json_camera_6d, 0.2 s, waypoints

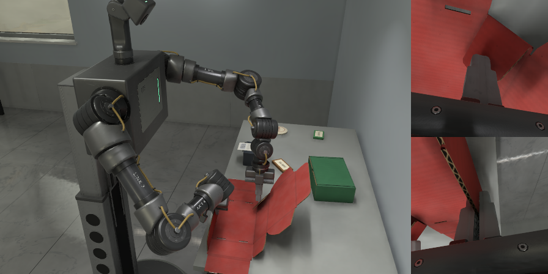R 38 283 1365, 12 55 83, -98 -8 19, 3. L 212 242 1428, -1 96 30, 98 7 -18, 0. Base. Camera 935, -2 -89 -46
{"right": {"position": [0.038, 0.283, 1.365], "rotation": [-0.165, 0.833, -0.528, -0.980, -0.075, 0.186], "gripper": 0.003}, "left": {"position": [0.212, 0.242, 1.428], "rotation": [0.197, -0.288, 0.937, 0.980, 0.072, -0.184], "gripper": 0.000}, "base": [0.000, 0.000, 0.000]}

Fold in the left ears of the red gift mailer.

{"right": {"position": [0.038, 0.282, 1.367], "rotation": [-0.164, 0.832, -0.531, -0.980, -0.079, 0.180], "gripper": 0.000}, "left": {"position": [0.189, 0.214, 1.417], "rotation": [0.194, -0.341, 0.920, 0.981, 0.072, -0.180], "gripper": 0.000}, "base": [0.000, 0.000, 0.000]}
